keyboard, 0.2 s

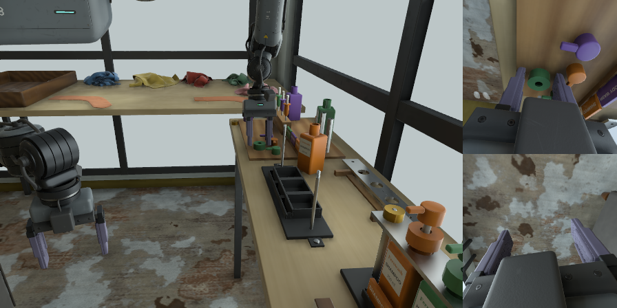R -297 413 471, 0 100 0, -93 0 -37, 94. L 85 336 866, 2 96 -27, 100 0 7, 45. Base. Camera 1163, 0 40 92, 100 -1 0

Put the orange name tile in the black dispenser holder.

L> r14
